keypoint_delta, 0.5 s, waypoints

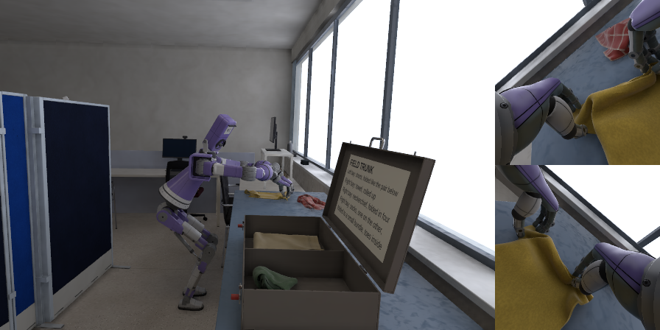R 288 515 2340, 11 99 2, 97 -11 20, 0, tips 17 45 122, 20 60 126, 3 56 124, -13 52 122. L 321 527 2500, 1 100 0, -99 1 15, 36, tips 15 -21 124, 21 -72 125, 4 -72 125, -12 -73 122. Base. Camera 543, 0 12 99, 100 -3 0

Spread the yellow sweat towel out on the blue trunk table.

R500500500501500500501500500t504529483i499476489m502491496r500500500 L501505500531500495465500505t502479495i500513497m500509498r500510500 B500500500
